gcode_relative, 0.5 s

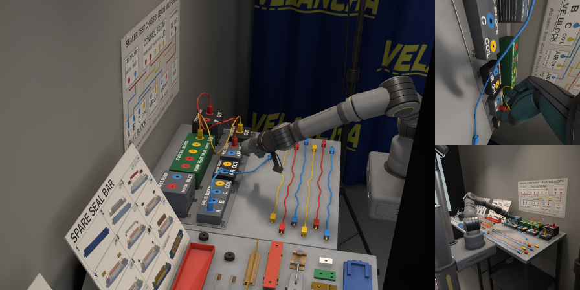R 523 63 97, -6 -73 -68, 100 -8 0, 12, tips 12 22 104, 13 57 106, 5 36 62. Base. Camera 341 1757 969, 15 -88 -44, -98 -19 3

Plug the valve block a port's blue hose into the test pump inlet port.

G91 G1 X-19.9 Y-99.3 Z-19.8 A1.5 B-0.5 C-10.5 S12.4
